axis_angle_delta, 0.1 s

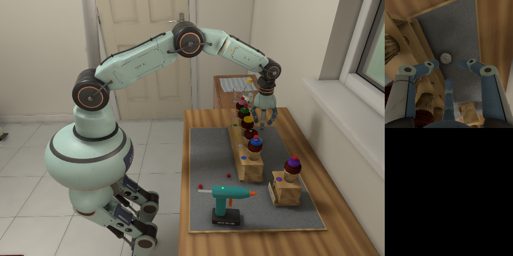R 633 110 860, 3 0 -100, 66 -75 2, 47, tips 0 -31 147, 27 16 147, -27 16 147. Base. Camera 305 -843 1487, 1 83 -56, 100 -3 -3

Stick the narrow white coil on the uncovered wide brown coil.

position: -0.9 -0.7 -3.8; rotation: 0.01 0.17 -0.99 11.7; gripper: 4.7; thumb: 0.0 0.0 0.0; index: 0.0 0.0 0.0; middle: 0.0 0.0 0.0
base: 0.0 0.0 0.0
